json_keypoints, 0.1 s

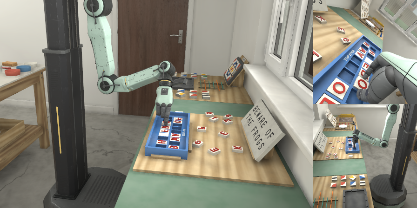R 470 -177 54, 0 -2 -100, 1 -100 2, 20, tips 19 29 149, 20 81 150, 8 54 76, -14 51 67. Base. Camera 599 -1522 614, -13 93 -33, 99 15 3
{"arm": {"points": [469.6, -175.0, 174.1, 469.8, -157.4, 53.7, 470.3, -197.0, 54.5], "thumb": [18.9, 28.8, 148.8], "index": [20.4, 80.9, 150.5], "middle": [8.2, 54.2, 75.8], "ring": [-13.5, 51.4, 67.0]}, "base": [0.0, 0.0, 0.000]}

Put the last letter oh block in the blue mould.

{"arm": {"points": [472.1, -175.8, 184.1, 471.9, -151.6, 63.7, 473.4, -204.4, 64.6], "thumb": [19.9, 20.2, 148.8], "index": [19.3, 93.9, 149.5], "middle": [8.2, 53.7, 82.4], "ring": [-13.5, 48.9, 74.1]}, "base": [0.0, 0.0, -0.001]}
